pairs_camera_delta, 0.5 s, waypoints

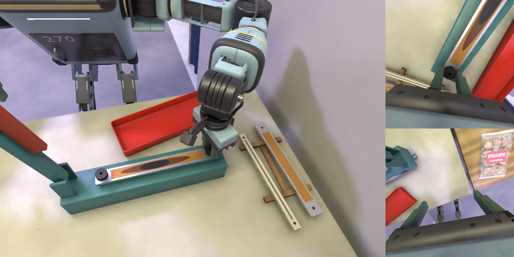R -473 -70 525, -4 61 79, -100 4 -8, 110. L 46 54 634, -3 60 80, -53 -69 50, 27. Base. Camera 636, 4 -61 -79

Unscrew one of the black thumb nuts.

R: position x=+0 y=+0 z=+0 | L: position x=+0 y=-1 z=+1 rotation rx=+1.6 ry=-31.3 rz=-41.4 grip=-27 | base forward=+0 left=+0 turn_left=+0.0
